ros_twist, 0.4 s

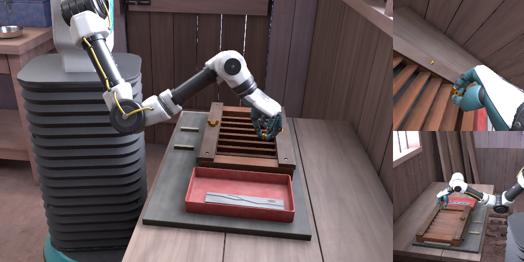R 528 -396 102, 0 0 -100, 95 -30 0, 6, tips 15 36 124, 24 58 126, 6 57 125, -10 42 56, -22 42 51. Base. Camera 247 -1334 603, 8 88 -46, 100 -9 1

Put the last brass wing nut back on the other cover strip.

twist: {linear: {x: 0.134, y: 0.123, z: -0.001}, angular: {x: 0.00, y: -0.01, z: 0.15}}
gripper: {position: 0.000}
thumb: {thumb_x: 0.000, thumb_y: 0.000, thumb_z: 0.000}
index: {index_x: 0.000, index_y: 0.000, index_z: 0.000}
middle: {middle_x: 0.000, middle_y: 0.000, middle_z: 0.000}
ring: {ring_x: 0.000, ring_y: 0.003, ring_z: -0.001}
little: {little_x: 0.000, little_y: 0.000, little_z: 0.000}
cmd_vel: {linear: {x: 0.000, y: 0.000}, angular: {z: 0.000}}
